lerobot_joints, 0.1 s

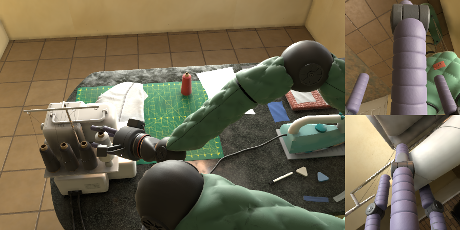R joints 12 27 23 84 39 -45 46, 740 -433 291, 78 -55 -32, -27 17 -95, 42. L joints -29 42 -6 69 -18 86 32, 571 -20 426, 0 0 -100, 0 -100 0, 102. Torso joints 357. Camera 586 143 971, -6 -68 -73, -100 9 0
{"right_j1.pos": 11.9, "right_j2.pos": 27.4, "right_j3.pos": 22.7, "right_j4.pos": 84.1, "right_j5.pos": 39.4, "right_j6.pos": -44.7, "right_j7.pos": 45.7, "right_grip.pos": 42, "left_j1.pos": -28.6, "left_j2.pos": 42.1, "left_j3.pos": -6.1, "left_j4.pos": 68.5, "left_j5.pos": -17.7, "left_j6.pos": 85.5, "left_j7.pos": 31.5, "left_grip.pos": 100, "t1.pos": 357.4}

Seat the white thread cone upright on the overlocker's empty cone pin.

{"right_j1.pos": 12.7, "right_j2.pos": 29.1, "right_j3.pos": 23.9, "right_j4.pos": 83.4, "right_j5.pos": 37.1, "right_j6.pos": -46.1, "right_j7.pos": 48.2, "right_grip.pos": 31, "left_j1.pos": -28.6, "left_j2.pos": 42.1, "left_j3.pos": -6.1, "left_j4.pos": 68.5, "left_j5.pos": -17.7, "left_j6.pos": 85.6, "left_j7.pos": 31.5, "left_grip.pos": 100, "t1.pos": 357.4}
